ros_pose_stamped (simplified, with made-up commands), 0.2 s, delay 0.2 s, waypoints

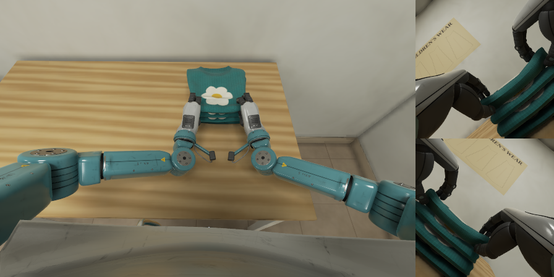R 549 -90 890, 80 15 -58, 57 10 82, 24, tips 15 26 125, 21 65 126, 4 65 125. L 542 60 892, 82 -5 -57, -57 3 -82, 23, tips 14 -27 125, 21 -65 125, 4 -65 125. Base. Camera 117 3 1401, 51 2 -86, 5 -100 0
right_pose: {position: {x: 0.5492, y: -0.0896, z: 0.8902}, orientation: {x: 0.569, y: 0.682, z: 0.355, w: 0.293}}
right_gripper: {position: 0.0239}
right_thumb: {thumb_x: 0.0147, thumb_y: 0.0265, thumb_z: 0.1248}
right_index: {index_x: 0.0212, index_y: 0.0655, index_z: 0.1257}
right_middle: {middle_x: 0.0039, middle_y: 0.0653, middle_z: 0.1253}
left_pose: {position: {x: 0.5420, y: 0.0600, z: 0.8918}, orientation: {x: -0.611, y: 0.642, z: -0.338, w: 0.317}}
left_gripper: {position: 0.0234}
left_thumb: {thumb_x: 0.0142, thumb_y: -0.0266, thumb_z: 0.1247}
left_index: {index_x: 0.0210, index_y: -0.0650, index_z: 0.1250}
left_middle: {middle_x: 0.0040, middle_y: -0.0650, middle_z: 0.1251}
base: {forward: 0.0000, left: 0.0000, turn_left: 0.000}

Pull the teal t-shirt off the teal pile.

right_pose: {position: {x: 0.5325, y: -0.0901, z: 0.8894}, orientation: {x: 0.570, y: 0.683, z: 0.352, w: 0.290}}
right_gripper: {position: 0.0298}
right_thumb: {thumb_x: 0.0152, thumb_y: 0.0238, thumb_z: 0.1248}
right_index: {index_x: 0.0213, index_y: 0.0710, index_z: 0.1256}
right_middle: {middle_x: 0.0039, middle_y: 0.0707, middle_z: 0.1253}
left_pose: {position: {x: 0.5255, y: 0.0589, z: 0.8911}, orientation: {x: -0.613, y: 0.642, z: -0.336, w: 0.316}}
left_gripper: {position: 0.0307}
left_thumb: {thumb_x: 0.0150, thumb_y: -0.0224, thumb_z: 0.1246}
left_index: {index_x: 0.0210, index_y: -0.0702, index_z: 0.1255}
left_middle: {middle_x: 0.0040, middle_y: -0.0702, middle_z: 0.1256}
base: {forward: 0.0003, left: -0.0001, turn_left: 0.000}
